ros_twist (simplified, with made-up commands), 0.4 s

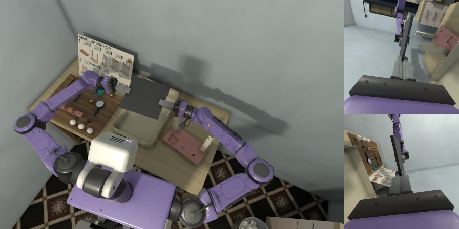R 477 8 1136, 2 100 1, -1 -1 100, 5. L 488 188 1138, 0 -100 0, 0 0 -100, 5. Base. Camera 45 -143 1935, 44 10 -89, 30 -95 4

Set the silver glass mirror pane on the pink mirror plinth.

right_twist: {linear: {x: -0.001, y: -0.002, z: 0.001}, angular: {x: 0.00, y: 0.00, z: 0.00}}
right_gripper: {position: 0.000}
left_twist: {linear: {x: 0.001, y: -0.001, z: -0.002}, angular: {x: -0.01, y: -0.01, z: 0.00}}
left_gripper: {position: 0.029}
cmd_vel: {linear: {x: 0.000, y: 0.000}, angular: {z: 0.000}}
